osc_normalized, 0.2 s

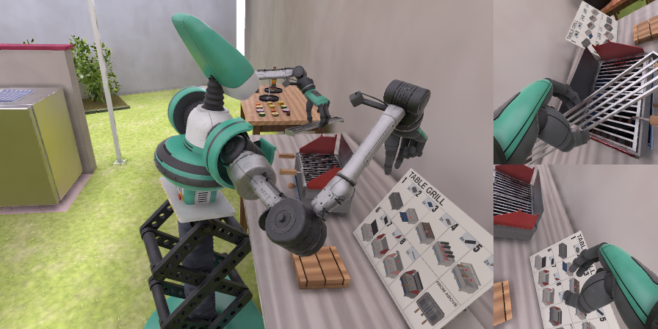R 346 -457 365, 0 0 -100, 91 42 0, 32, tips 15 23 124, 24 71 126, 6 71 125, -10 41 66, -21 40 60. L 530 62 280, 5 -13 -99, -20 97 -13, 43, tips 15 -16 125, 24 -74 125, 7 -74 125, -10 -42 56, -22 -42 51. Base. Camera -282 -909 709, 40 79 -45, 90 -44 2

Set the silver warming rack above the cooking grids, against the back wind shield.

[0.000, 0.000, 0.000, 0.000, 0.000, 0.000, 0.33, 0.000, 0.000, 0.000, 0.000, 0.000, 0.000, 0.000, 0.000, 0.000, 0.000, 0.000, 0.000, 0.000, 0.000, 0.000, -0.002, -0.120, 0.006, -0.011, -0.002, 0.179, 0.41, 0.000, 0.000, 0.000, 0.000, 0.000, 0.000, 0.000, 0.000, 0.000, 0.000, 0.000, 0.000, 0.000, 0.000, 0.000, 0.000, 0.000, 0.000]
